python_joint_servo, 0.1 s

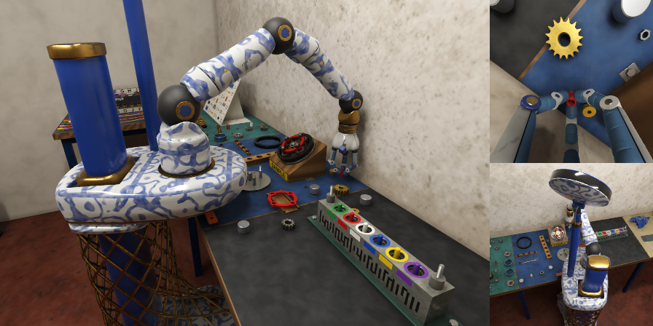R joints -27 56 -12 81 14 45 -114, 577 181 40, -1 0 -100, -56 83 0, 11, tips 0 -13 146, 11 7 146, -11 7 146. Torso joints 578. Base. Camera 219 -753 509, 1 91 -41, 100 -2 -4
arm.servo_j([-0.467, 0.980, -0.207, 1.405, 0.245, 0.789, -1.992])
arm.gripper.move(0.011)
arm.move_thumb(0.000, -0.013, 0.146)
arm.move_index(0.011, 0.007, 0.146)
arm.move_middle(-0.011, 0.007, 0.146)
torso.move(0.578)
base.move(0.000, 0.000, 0.000)

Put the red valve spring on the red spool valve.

arm.servo_j([-0.472, 0.885, -0.217, 1.420, 0.221, 0.869, -1.970])
arm.gripper.move(0.000)
arm.move_thumb(0.000, -0.007, 0.144)
arm.move_index(0.004, 0.003, 0.142)
arm.move_middle(-0.004, 0.002, 0.142)
